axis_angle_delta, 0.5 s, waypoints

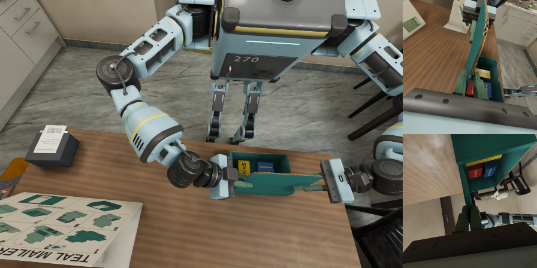R 564 -70 960, -1 86 -51, -100 -1 1, 6. L 562 78 961, 0 -87 -50, -100 0 1, 15. Base. Camera 705 -225 1497, -48 2 -87, -3 100 4

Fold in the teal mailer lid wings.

right position: 0.1 0.1 0.0; rotation: 0.10 0.21 -0.97 0.4; gripper: 0.0
left position: 0.3 -0.4 0.0; rotation: 0.02 0.46 -0.89 0.2; gripper: 0.5
base: 0.0 0.0 0.0
